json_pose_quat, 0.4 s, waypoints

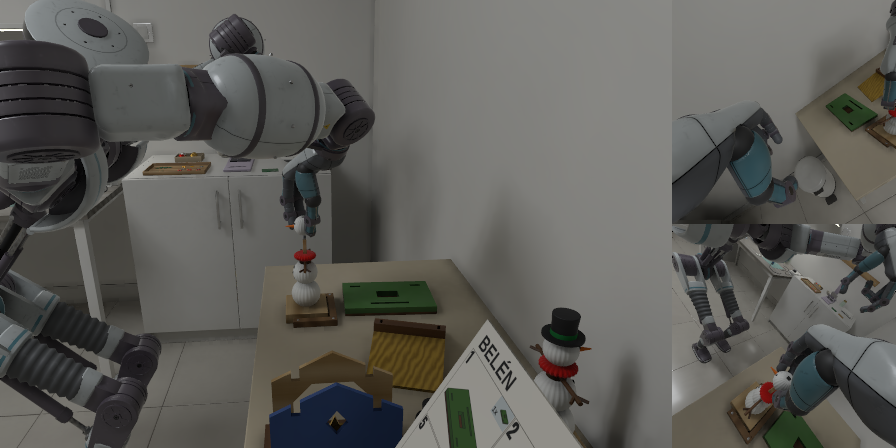R 607 -282 199, 0 -1 -100, -37 93 -1, 31, tips 22 32 153, 34 83 154, 9 84 155. L 587 23 323, 0 1 -100, -99 12 0, 41, tips 22 -16 147, 22 -101 148, 9 -54 93. Base. Camera 549 -1213 522, 12 94 -33, 99 -13 -1
{"right": {"position": [0.607, -0.282, 0.199], "rotation": [0.002, 0.190, -0.982, 0.004], "gripper": 0.031, "thumb": [0.022, 0.032, 0.153], "index": [0.034, 0.083, 0.154], "middle": [0.009, 0.084, 0.155]}, "left": {"position": [0.587, 0.023, 0.323], "rotation": [0.003, -0.664, 0.748, 0.001], "gripper": 0.041, "thumb": [0.022, -0.016, 0.147], "index": [0.022, -0.101, 0.148], "middle": [0.009, -0.054, 0.093]}, "base": [0.000, 0.000, 0.000]}

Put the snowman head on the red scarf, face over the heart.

{"right": {"position": [0.607, -0.282, 0.181], "gripper": 0.029, "thumb": [0.022, 0.033, 0.153], "index": [0.034, 0.082, 0.155], "middle": [0.009, 0.083, 0.155]}, "left": {"thumb": [0.022, -0.015, 0.147]}}
